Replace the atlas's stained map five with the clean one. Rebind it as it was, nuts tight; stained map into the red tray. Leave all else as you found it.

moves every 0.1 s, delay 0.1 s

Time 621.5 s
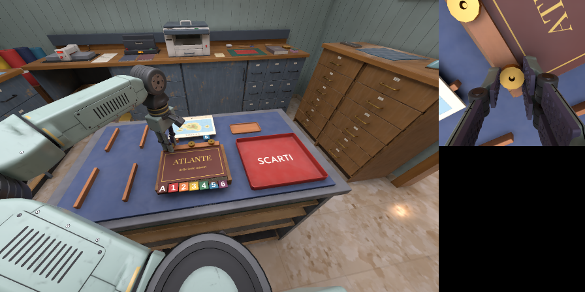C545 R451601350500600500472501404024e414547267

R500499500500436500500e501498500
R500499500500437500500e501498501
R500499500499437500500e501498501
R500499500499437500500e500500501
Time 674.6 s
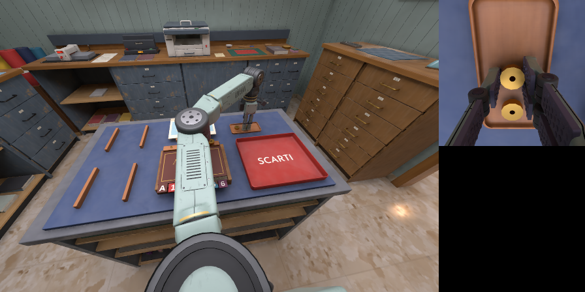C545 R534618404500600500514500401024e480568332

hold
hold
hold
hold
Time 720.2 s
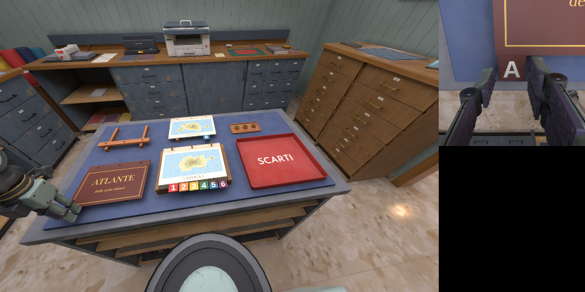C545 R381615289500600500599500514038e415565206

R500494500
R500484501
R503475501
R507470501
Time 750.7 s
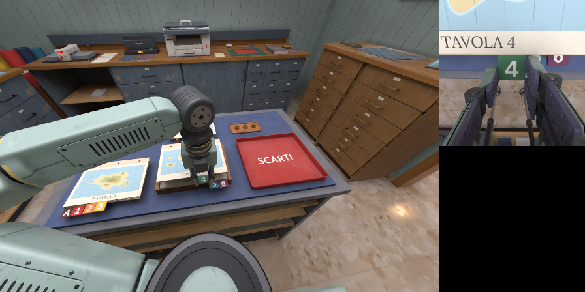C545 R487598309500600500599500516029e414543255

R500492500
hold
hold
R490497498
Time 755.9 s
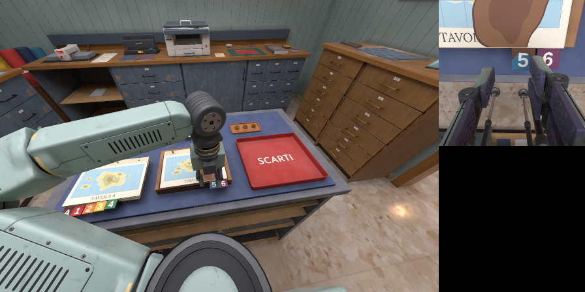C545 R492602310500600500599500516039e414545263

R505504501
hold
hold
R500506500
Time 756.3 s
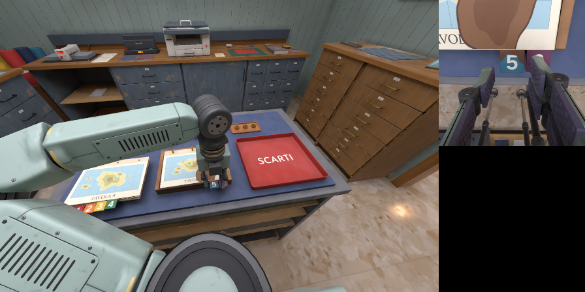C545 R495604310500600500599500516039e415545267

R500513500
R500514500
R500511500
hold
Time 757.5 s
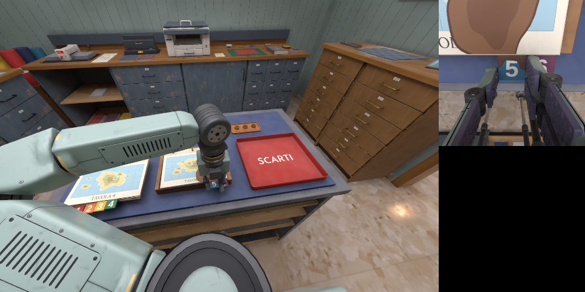C545 R495609310501600500599499516030e415547268

hold
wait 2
R500495500
R500490500
R500486500
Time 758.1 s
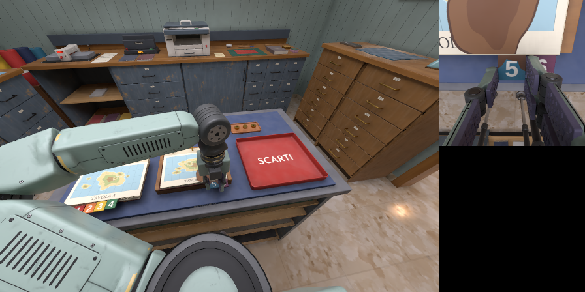C545 R495609310501600500599499516029e415546267

R500485500
R500485500
R500484500
R500485500
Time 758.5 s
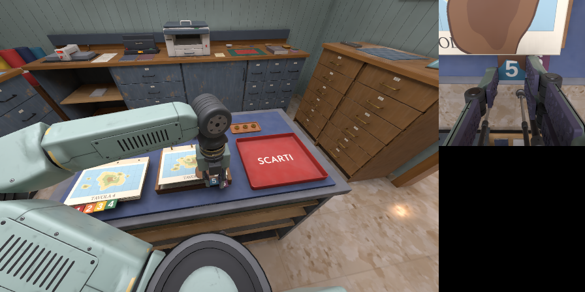C545 R495603310501600500599499516029e415544266

R500485500
R500486500
R500487500
R500492500
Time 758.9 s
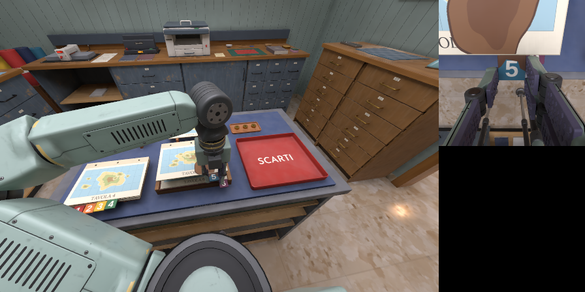C545 R495597310501600500599499516029e416542266

hold
hold
hold
R511497503e504503518
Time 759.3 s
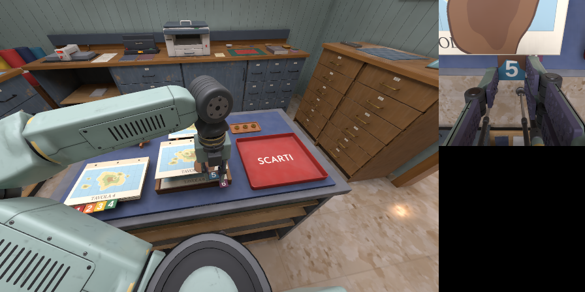C545 R495595310501600500599499516029e416542265

R524494506e511503536
R539495510e521501553
R550498512e530500562
R555500513e538504566
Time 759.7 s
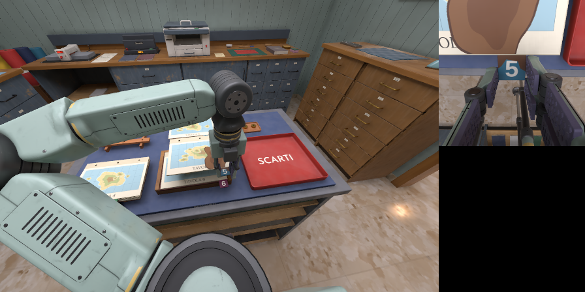C545 R506593313500600500599500516029e421543278

R557500514501500500500e544502561
R557500514e547506557
R557500513e550501548
R557500513e552498540
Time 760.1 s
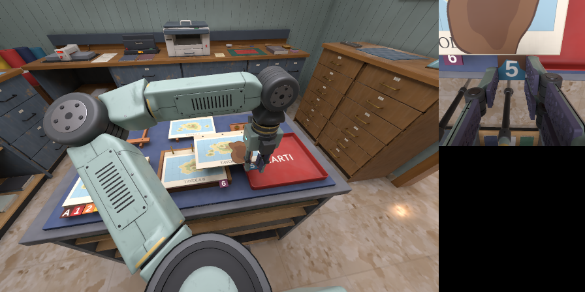C545 R530593319500600500599500516029e438543304

R556499514e553504537
R556499514501501499500e554508534
R557500514
R557501514
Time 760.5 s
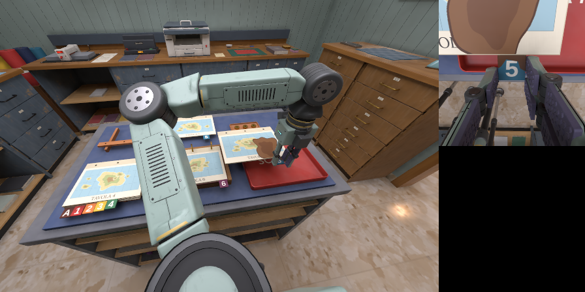C545 R553593324500600499599500515029e461545320

R556501514
R551510513
R543521511
R527535507
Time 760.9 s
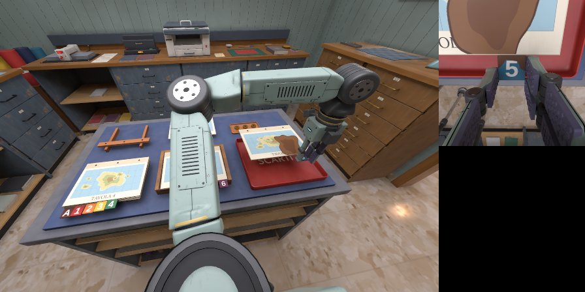C545 R575596329500600500599500515029e483544326

R512542504e510521509
R502543502
R500538501501501500500
R499528501
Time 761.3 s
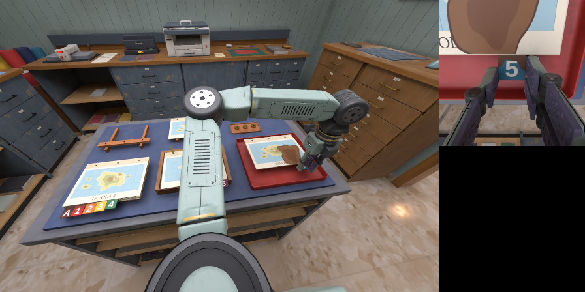C545 R580613330500600500599500515029e490552329

R500516500
R499507500
hold
hold
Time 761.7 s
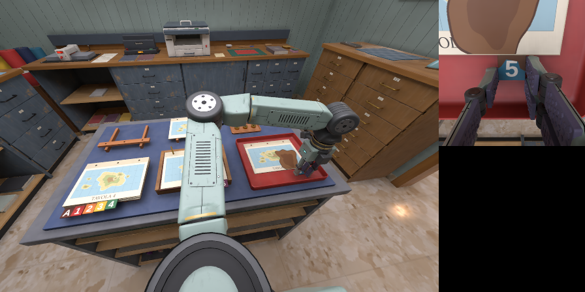C545 R580619330500600500599500514029e489555331

hold
R500501500500500500510
R500501500500500500509
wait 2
R499499500
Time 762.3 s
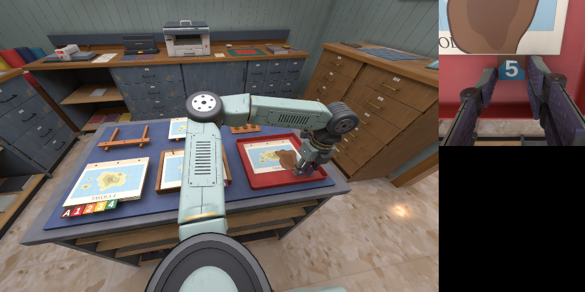C545 R580619330500600500599499514038e489555331

R499491500
R500481500
R499472501
R496468503
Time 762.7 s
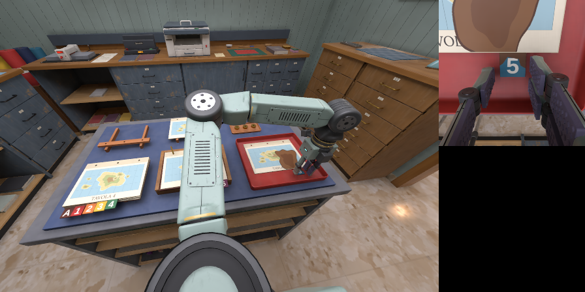C545 R580615330500600500599500514039e489553330

R491467505
R485469507
R476472512
R465477517
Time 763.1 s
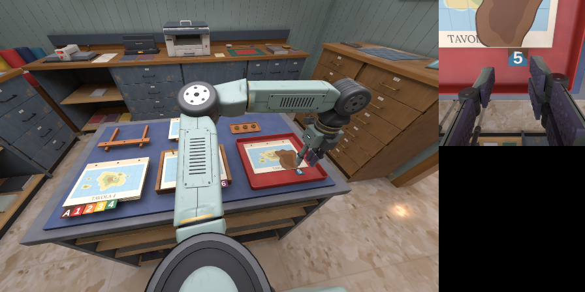C545 R577602332501600501599499514039e486548328

R457487521e463501492
R453495523e460507492
R450499525
R450500525
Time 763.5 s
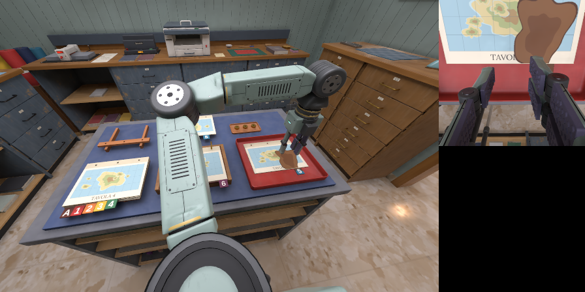C545 R560596340501600501599499514039e471547325

R450500525
R451500524
R451500524
R450501524
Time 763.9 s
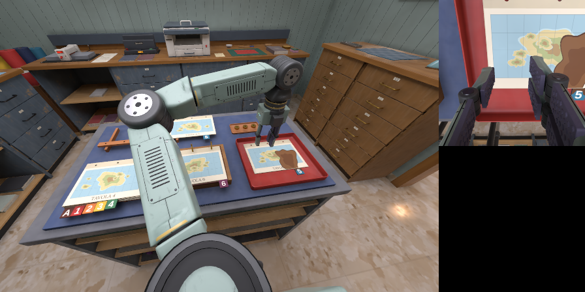C545 R540596350501600501599499514039e456550319

R449501525
R451500524
R451500524
R450500525e481509488
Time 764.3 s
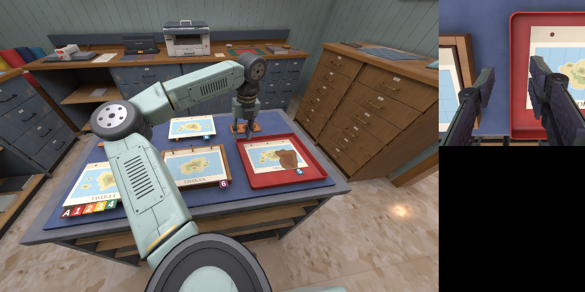C545 R519596360501600500599499514039e444552313

R450501525
R450502525
R454507522
R459513520500499501500e491496490
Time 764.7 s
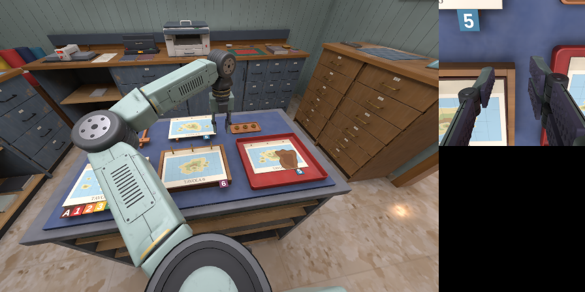C545 R499596371501600500599499514039e437556308

R469521516e493497492
R479524510e494504495
R489526505
R496522503
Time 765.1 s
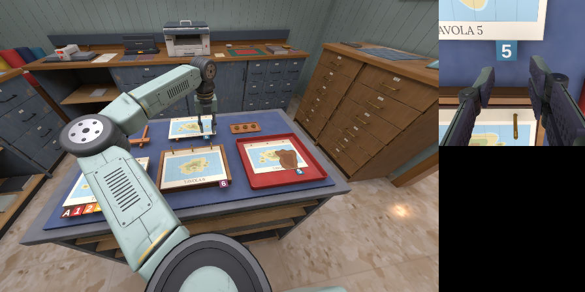C545 R485603377500600500599500515039e433556305

R499513501
R500505500500500500500
hold
hold
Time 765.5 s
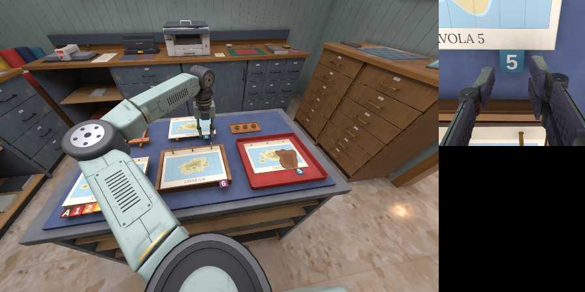C545 R484609378500600500599500515039e432559305

R500500500
R500501500
R500507500
R500513501
R500514501
R500511500
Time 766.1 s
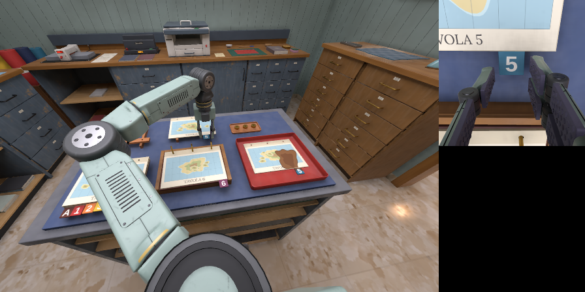C545 R484612378500600500599500515039e432560305

R500506499
hold
hold
R500500500500500500482
hold
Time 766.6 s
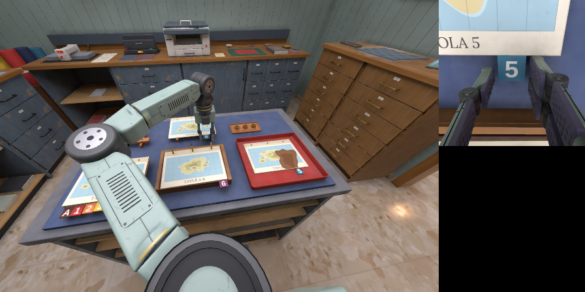C545 R484615378500600500599500515039e432562305

hold
hold
hold
hold
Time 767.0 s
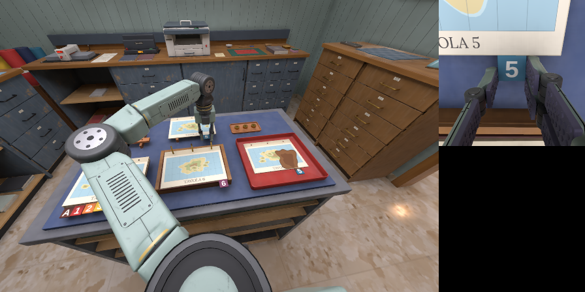C545 R484615378500600500599500515030e432562305

hold
hold
hold
hold
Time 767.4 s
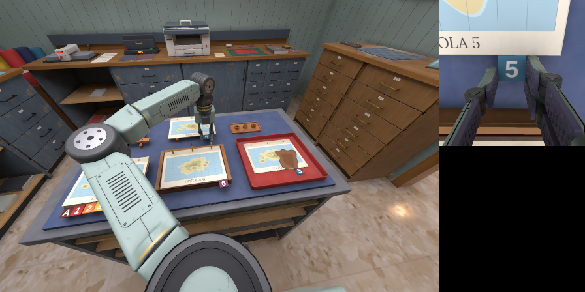C545 R484615378500600500599500515029e432562305

R500491500
R500481500
R500470498
R501465495
R501463490
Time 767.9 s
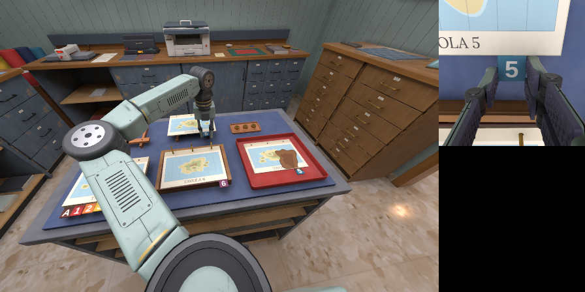C545 R484608378500600500599500515029e432559305

R503466483
R505474470
R507481459
R507490450
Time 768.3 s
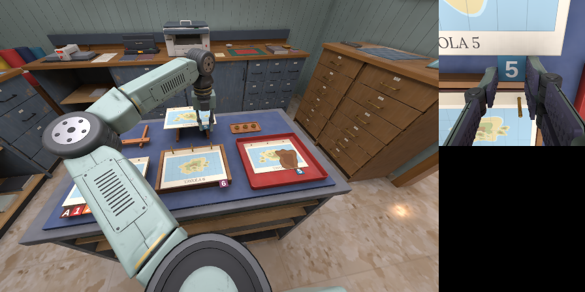C545 R485595371500600500599500515029e431551300

R508496449
R509500448e482500474
R509501448
R509501446
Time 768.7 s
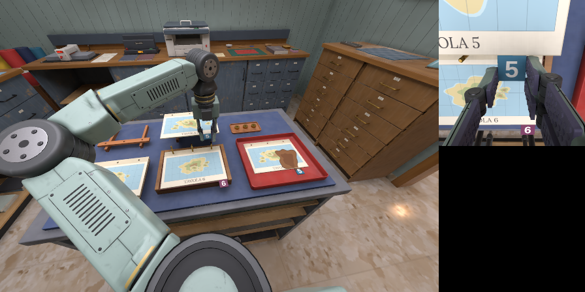C545 R488592350500600501599500515029e424549289

R508500446
R508500447
R508501448
R508502452
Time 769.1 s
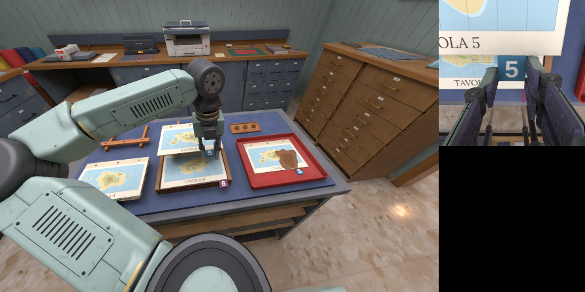C545 R492593328500600501599500515029e418548278

R507504458e493503483
R505508472
R503511485
R502508494500499500500
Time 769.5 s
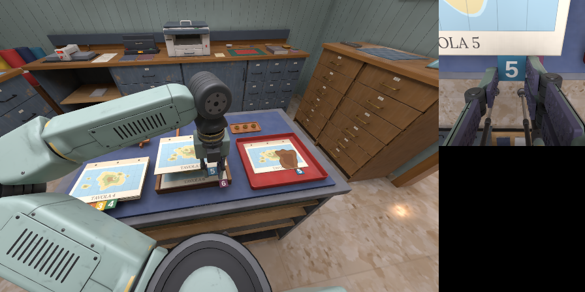C545 R494594312500600500599500515029e415549271

hold
R500500500
hold
R500501500
R500504500
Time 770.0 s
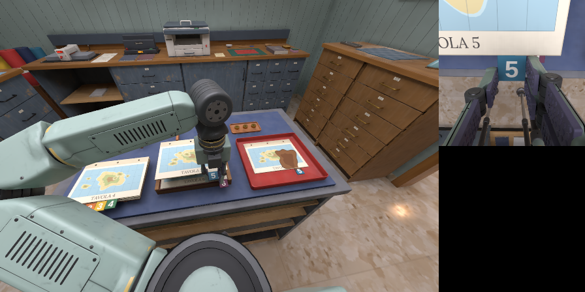C545 R495596310500600500599500516029e415549270

R501507500
R501509500
R500509500
R500509500
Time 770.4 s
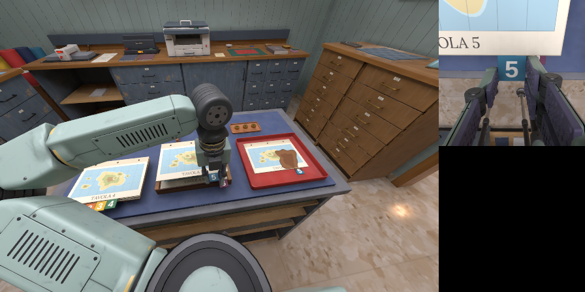C545 R495599310500600500599500516029e414550271

R500509500
R500507500
R500504500
hold
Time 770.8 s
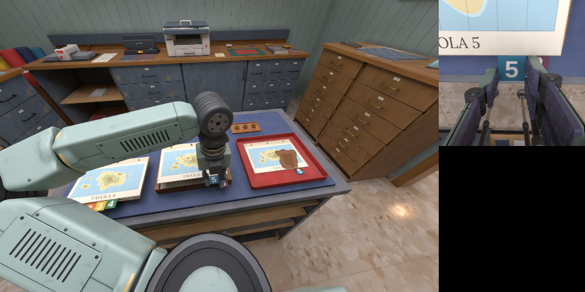C545 R495602310499600500599500516029e414551271

hold
hold
R500506500
R500512500
R500515500
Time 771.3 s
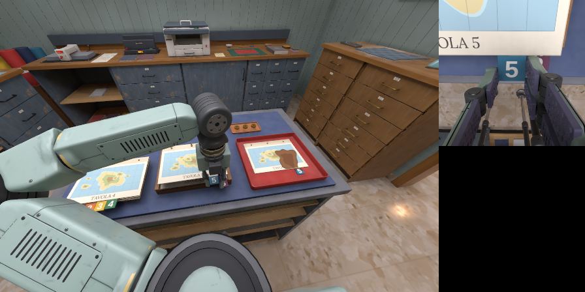C545 R495604310500600500599500516029e414552271

R500513500
R500509500
hold
hold
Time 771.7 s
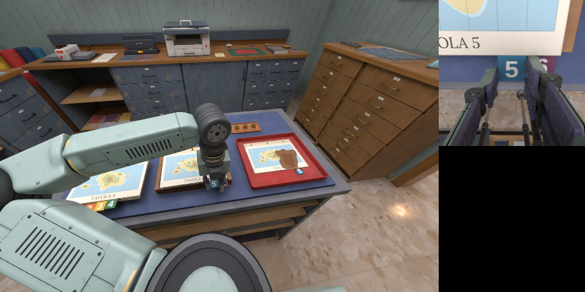C545 R495609310500600500599500516029e413554271

R500500500500500500510
R500500500500500500509
hold
hold
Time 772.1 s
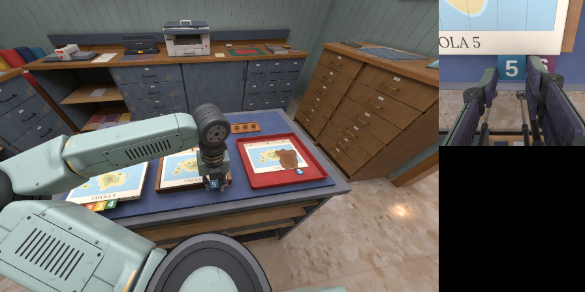C545 R495609310501600500599499516035e413554271

R499499500
R497491500
R493483499
R481483496
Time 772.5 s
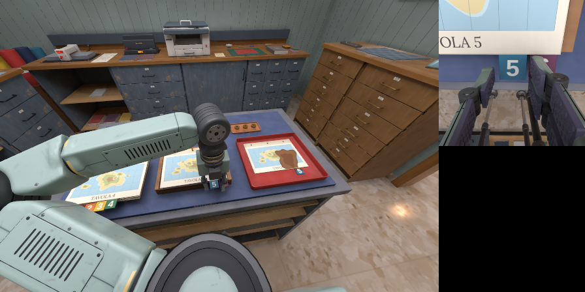C545 R494608310500600500599500516039e413554270

R467488493
R454494491e487512448
R448498490e490509439
R444499488e497503433
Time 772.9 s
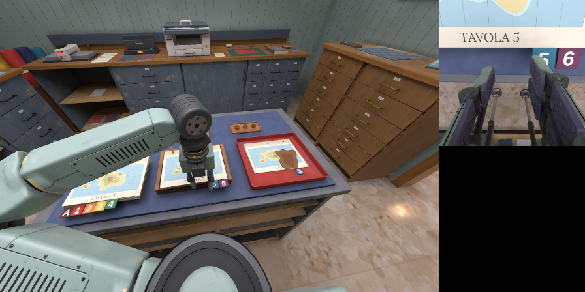C545 R482603308501600500599499516039e409557256

R443500488e503498433
R443500488e509493438
R443500489e509500447
R443500488e512499454
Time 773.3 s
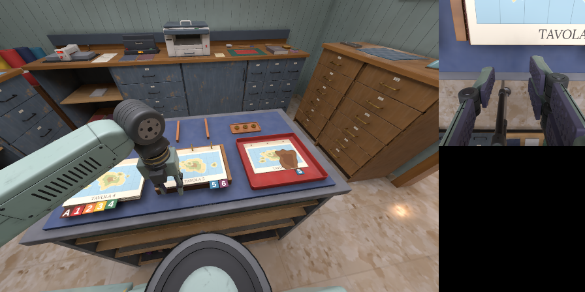C545 R459603303501600500599499516039e409557229

R443500489e513497460
R444500489e512497468
R443500489e513491473
R447502490500501501500e511493479
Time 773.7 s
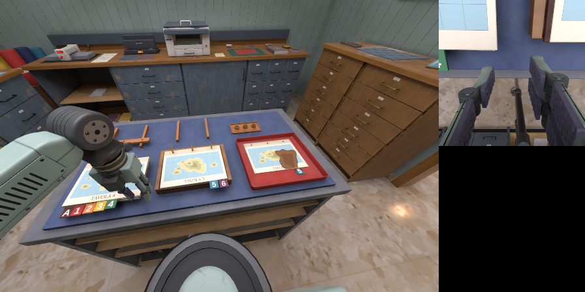C545 R436602298501600500599499516039e414557212

R453503491
R464507493
R477508496
R490507499
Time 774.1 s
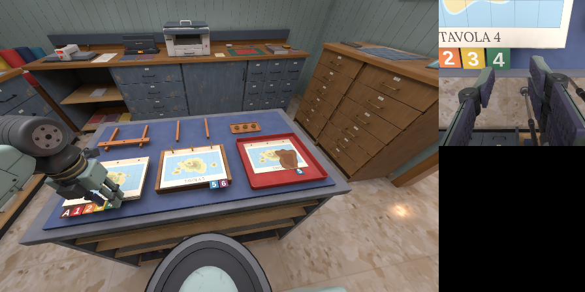C545 R417604295501600500599499515039e417557205

R497503500
hold
hold
R500506501
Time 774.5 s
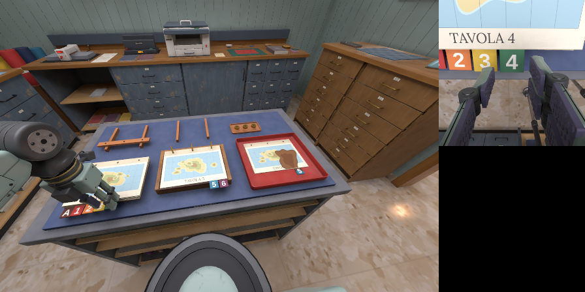C545 R414605294500600500599500515039e417558205

R500512501
R500514501
R500511500
R501507500
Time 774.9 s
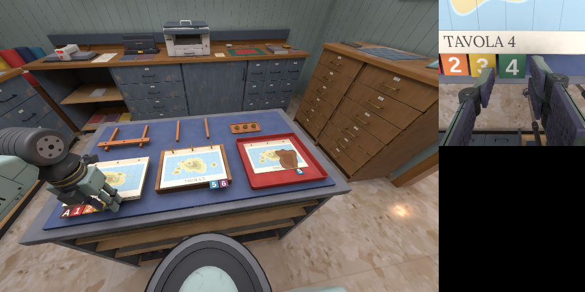C545 R414610294500600500599500515039e416560205

hold
R500501500
hold
R500501500500500499481
hold
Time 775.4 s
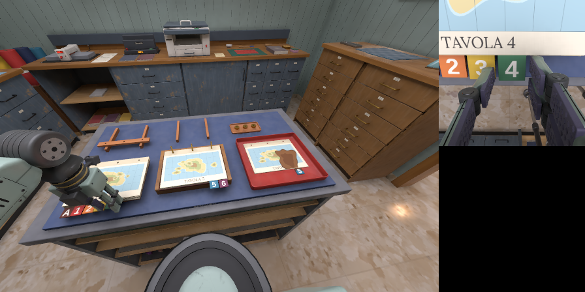C545 R414610294500600500599500515039e416561205

hold
hold
hold
hold
